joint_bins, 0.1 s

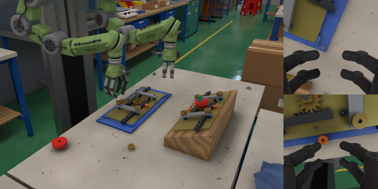R joints -31 -33 84 52 132 131 -118, 397 -10 61, 0 -1 -100, 20 -98 1, 33, tips 18 -25 147, 18 24 147, -18 24 147, -18 -24 146. L joints 9 -18 73 58 60 -148 2, 477 262 100, 0 0 -100, -66 76 0, 36, tips 19 26 131, 18 -26 130, -18 -26 130, -18 26 131. Torso joints 708. Base. Camera 1292 -614 598, -68 58 -45, 65 76 0

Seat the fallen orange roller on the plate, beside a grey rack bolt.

126 130 126 127 130 126 125 67 128 128 128 128 128 128 128 128 128 128 128 128 128 128 128 128 128 128 128 72 128 128 128 128 128 128 128 128 128 128 128 128 128 128 128 128
